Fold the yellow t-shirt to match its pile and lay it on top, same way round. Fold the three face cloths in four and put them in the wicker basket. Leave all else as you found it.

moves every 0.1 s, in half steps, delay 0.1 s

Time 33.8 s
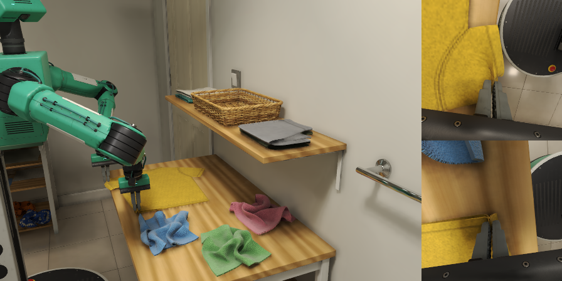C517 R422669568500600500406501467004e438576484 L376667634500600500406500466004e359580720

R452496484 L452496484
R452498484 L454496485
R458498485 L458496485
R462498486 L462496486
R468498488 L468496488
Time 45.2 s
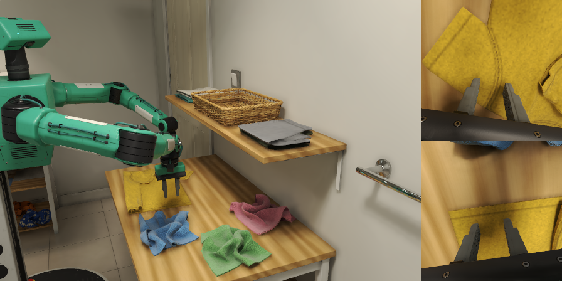C517 R456662580500600500405500467036e444579491 L447665660500600500405500470036e376580713

R525512508500502500500 L533506506
R527512509500504498500 L544500507
R529512509 L552500507
R527512509500502500500 L558500508
R523510508500502500500 L555502510e535504459
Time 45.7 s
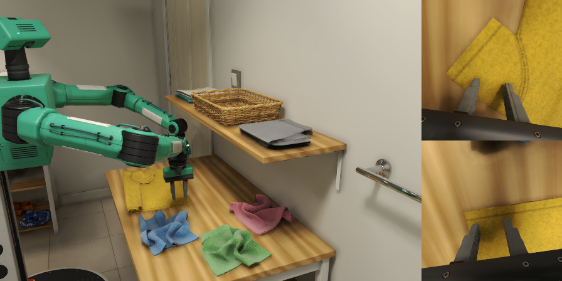C517 R464665582500600500405500469036e445581494 L459667661499600500404499471036e381583707

R519508507e504502516 L546502507e530504462
R516506504500502500500e504498516 L537498507
L520498503
hold
R498498501
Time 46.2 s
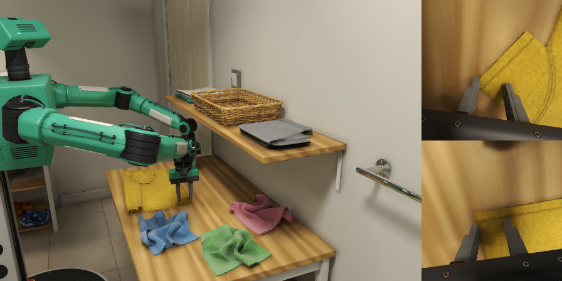C517 R468668584500600500404500471036e446582497 L469668663499600500404499471036e387584699

L498498501
hold
hold
R498502500 L496502499
R498508500 L496508501
R498512500 L496512501
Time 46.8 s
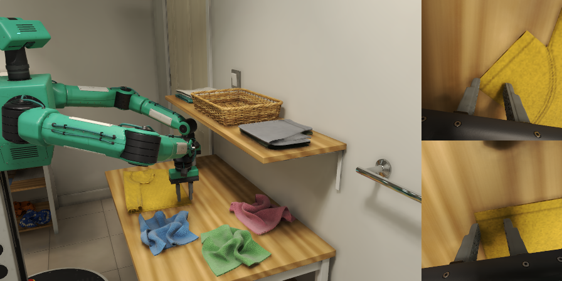C517 R468668584500600500404500471036e446582497 L469668663500600500404500471036e387585699

R498514500 L496512501
R500512500 L496510501
R500510498 L494512500
hold
hold
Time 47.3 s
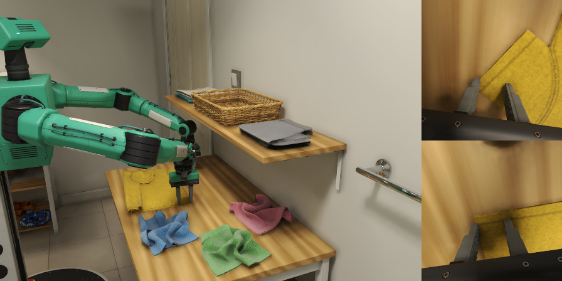C517 R468671584500600500404500471036e446584498 L469670663500600500404500471036e387586699

R498504500500500498494 L492510500501500502495
R495506497500500498490 L490508500501500502490
R495506497 L490506500
R493506496500500500494 L490506500500500502494
R491506496 L490506500
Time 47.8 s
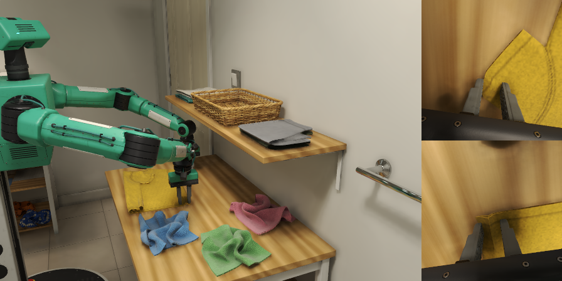C517 R468671584500600501404500471026e446584498 L468670663500600500404500471026e387586700

R493506496500500500495 L490506500500500500495
R492506498 L488506499
R492506498498500500495 L490506498500502502495
R491506496 L490506498
R491506496500500500497 L490506498502500500497
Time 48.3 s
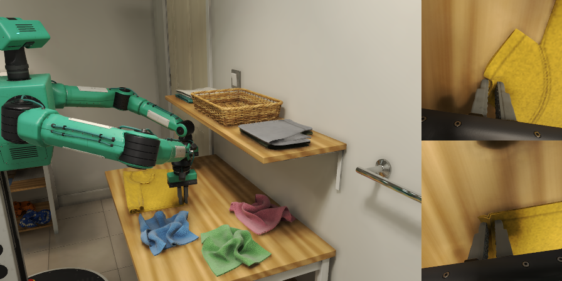C517 R466671583500600500404500471010e446584497 L466670663500600500404500471011e386586701

R491506496 L490506498
R490506498 L490506498500500502495
hold
L494506500
hold
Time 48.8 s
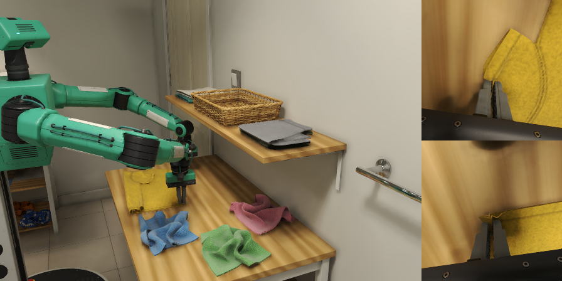C517 R465671583500600500404500471006e446584496 L465670662500600500404500471004e385586702

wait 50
R494502499500500498500 L492500500500500498500
R495496497501500496500 L490494498501500494500
R495492497502500490500 L488484497504500491500
R494490499503500486495 L484476496505500487500
R492488498504500483500 L481470495504500483500
